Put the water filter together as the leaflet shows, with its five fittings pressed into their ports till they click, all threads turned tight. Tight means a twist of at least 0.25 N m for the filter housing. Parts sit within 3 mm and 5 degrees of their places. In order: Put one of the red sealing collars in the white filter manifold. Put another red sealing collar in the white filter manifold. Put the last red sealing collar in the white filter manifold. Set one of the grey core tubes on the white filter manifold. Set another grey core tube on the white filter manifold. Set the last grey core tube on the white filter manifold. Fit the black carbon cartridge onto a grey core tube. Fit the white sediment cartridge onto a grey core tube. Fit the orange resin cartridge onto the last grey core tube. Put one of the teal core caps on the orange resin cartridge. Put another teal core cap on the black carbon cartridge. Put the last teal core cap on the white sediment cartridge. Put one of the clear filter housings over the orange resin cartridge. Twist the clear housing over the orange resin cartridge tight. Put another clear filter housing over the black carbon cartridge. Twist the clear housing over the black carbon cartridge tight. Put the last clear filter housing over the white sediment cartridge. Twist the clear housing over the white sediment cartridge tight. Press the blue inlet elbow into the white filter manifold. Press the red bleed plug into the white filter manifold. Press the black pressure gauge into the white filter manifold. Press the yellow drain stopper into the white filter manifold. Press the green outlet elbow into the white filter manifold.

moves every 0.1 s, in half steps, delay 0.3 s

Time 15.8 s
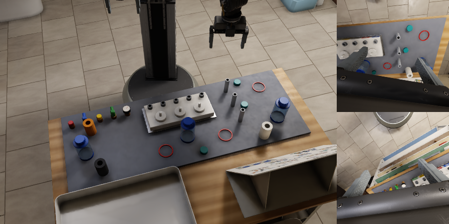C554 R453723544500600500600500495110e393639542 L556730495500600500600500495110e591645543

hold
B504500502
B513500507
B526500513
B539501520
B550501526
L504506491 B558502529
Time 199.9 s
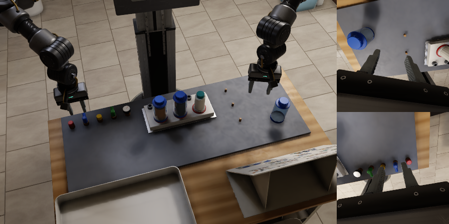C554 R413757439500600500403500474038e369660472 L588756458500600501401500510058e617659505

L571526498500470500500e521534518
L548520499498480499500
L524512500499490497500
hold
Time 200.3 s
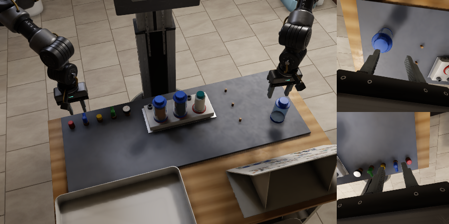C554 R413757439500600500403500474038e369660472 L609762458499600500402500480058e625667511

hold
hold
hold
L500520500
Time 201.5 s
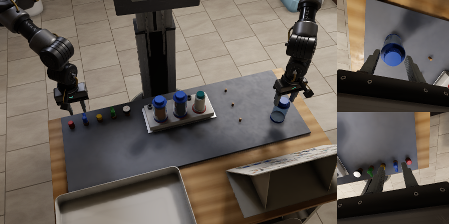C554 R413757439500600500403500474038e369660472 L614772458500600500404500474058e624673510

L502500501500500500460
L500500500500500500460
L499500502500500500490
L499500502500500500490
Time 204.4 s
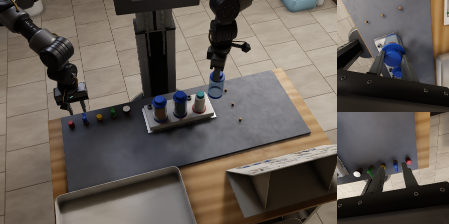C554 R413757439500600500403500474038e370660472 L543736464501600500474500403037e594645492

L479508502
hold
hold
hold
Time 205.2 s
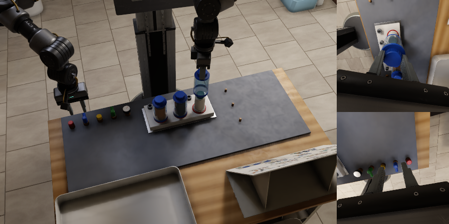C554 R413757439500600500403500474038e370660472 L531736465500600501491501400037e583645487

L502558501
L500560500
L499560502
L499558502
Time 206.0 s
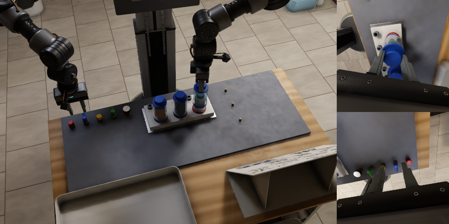C554 R413757439500600500403500474038e370660472 L530755465500600501491501400037e582658482

hold
hold
hold
L500500500500506500504
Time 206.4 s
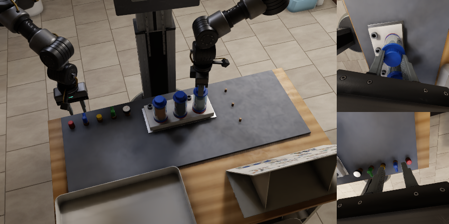C554 R413757439500600500403500474038e369660472 L530760465500600501491501400037e582662482

L500500500500520500500
L500500500500556500500
L500502500500592500500
L500502500500612500500e491482500
L500502500500618500500
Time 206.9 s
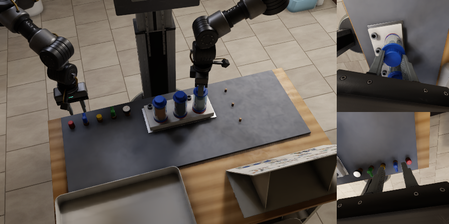C554 R413757439500600500403500474038e369660472 L530760465500600501486501401037e582662482

L500502500500618500500
L500502500500620500500e491480500
L500502500500620500500
L500502500500618500500
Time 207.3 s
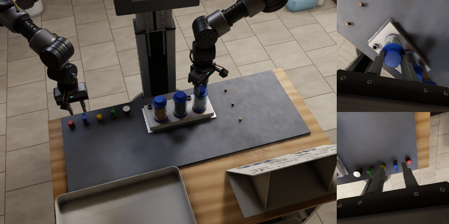C554 R413757439500600500403500474038e369660472 L530760465500600500428501431037e580659482

L500502500500618500500e489480500
L500502500500618500500
L500502500500618500500
L500502500500618500500e488482503
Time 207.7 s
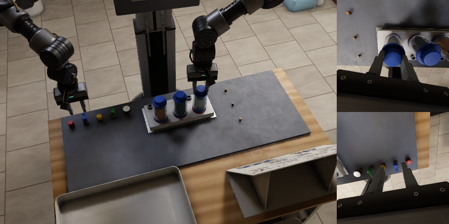C554 R413757439500600500403500474038e369660472 L530761465501600500400501504037e578656482

L500502500500620500500e495492502
L500502500500618500500
L500502500500618500500
L500502500500618500500e503504499
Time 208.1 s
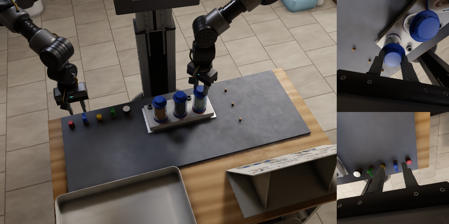C554 R413757439500600500403500474038e370660472 L530761465500600500432500574037e576652482

L500502500500618500500e507510499
L500502500500620500500
L500502500500620500500
L500502500500614500500
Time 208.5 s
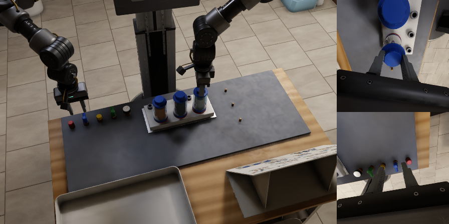C554 R413757439500600500403500474038e369660472 L530761465500600499505501600037e575651482

L500502500500596500500
L500502500500574500500
L500500500500544500500
hold
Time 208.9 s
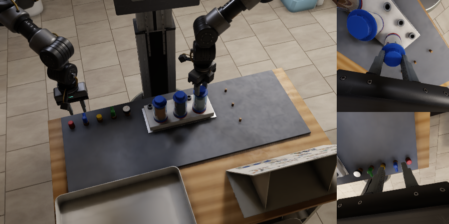C554 R413757439500600500403500474038e370660472 L530761465500600500580501560037e574650482

L500500500500504500500
hold
hold
L500502500500490500510
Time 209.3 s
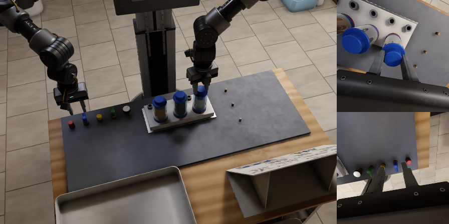C554 R413757439500600500403500474038e370660472 L530761465500600500593501537037e574649482

L500502500500474500500
L500502500500440500500
L502500501500408500500e507510499
L502500501501386498500
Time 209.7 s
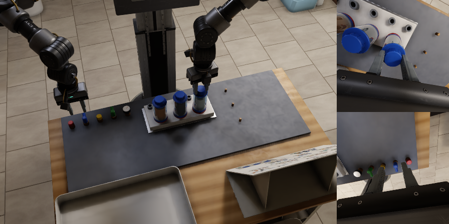C554 R413757439500600500403500474038e370660472 L530761465500600500590501544045e574650482

L500498500500380500500
L500500500500380500500
L500500500500382500500
L500500500500382500500e510516498
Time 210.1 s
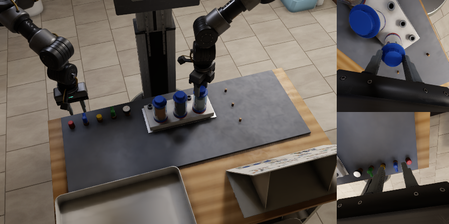C554 R413757439500600500403500474038e370660472 L530761466500600500542500591047e576653482

L500500500500382500500
L500500500500380500500
L500502500500380500500
L502500501500382500500e508516501
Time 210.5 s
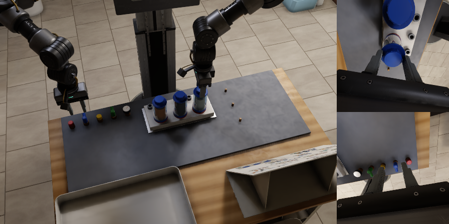C554 R413757439500600500403500474038e370660472 L530761465500600500475500597047e578656482

L502500501500382500500
L499500502500382500500
L500498500500382500500
L500500500500382500500
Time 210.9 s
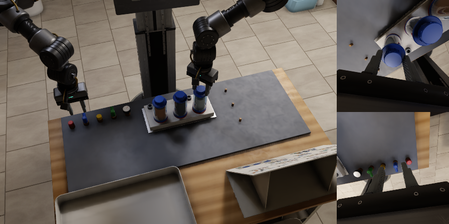C554 R413757439500600500403500474038e370660472 L531761465500600500413500549047e580659481

L500500500501380498500e503514499
L499502502501380498500
L500498500500380500500
L500500500500382500500
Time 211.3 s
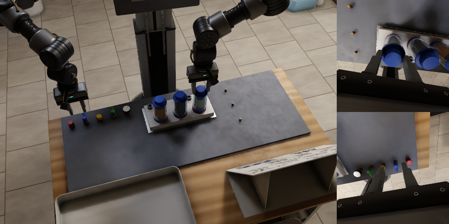C554 R413757439500600500403500474038e369660472 L531761465500600500407500463047e582664482

L500500500500382500500e503508499
L502500501500382500500e495490498
L500500500500380500500
L499500502500380500500
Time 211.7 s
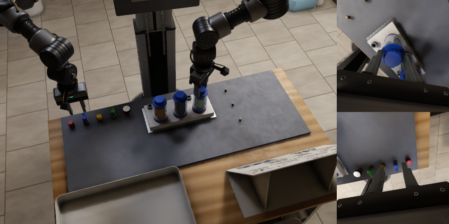C554 R413757439500600500403500474038e369660472 L530761465500600500453500412047e584667482

L499502502500380500500e499502502
L500498500500380500500e496488500
L500498500500386500485
L500496500500412500500
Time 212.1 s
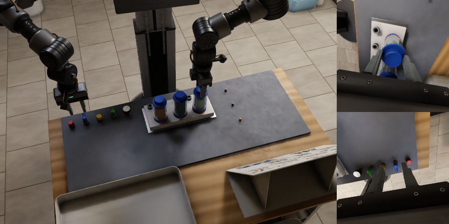C554 R413757439500600500403500474038e370659472 L530761466500600500531500405047e583667481

L502504501500440500500
L502502501500476500500
L502502501500508500500e497494501
L502502501500554500494e496488500
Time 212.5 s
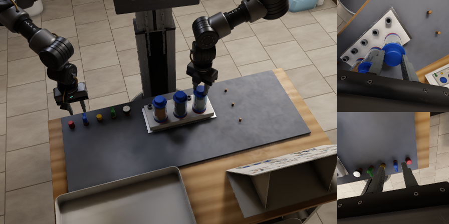C554 R413757439500600500403500474038e370659472 L530761465500600500586500448037e584667481

L502504501500592500500
L502504501500616500500
L502504501500620500500e491482500
L502504501500620500500
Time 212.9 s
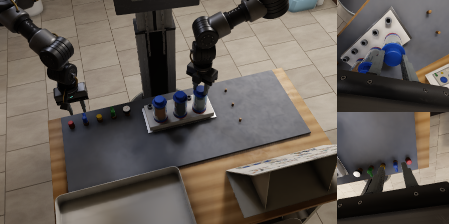C554 R413757439500600500403500474038e370660472 L530761465500600500575500434037e583666481

L502504501500620500500
L502504501501618498500
L502504501501618498500e487480499
L502504501500622500500
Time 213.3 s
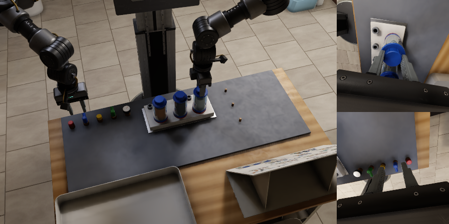C554 R413757439500600500403500474038e370660472 L530761465500600500506500400037e582663481

L502504501500620500500
L502504501500620500500e487480501
L502504501500620500500
L502504501500620500500
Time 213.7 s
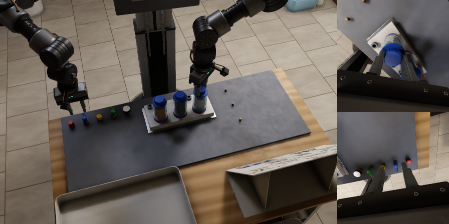C554 R413757439500600500403500474038e369660472 L530761466500600500434500425037e580660482

L500504500500618500500
L500504500498618499500e483480499
L500504500498620499500
L500504500500620500500
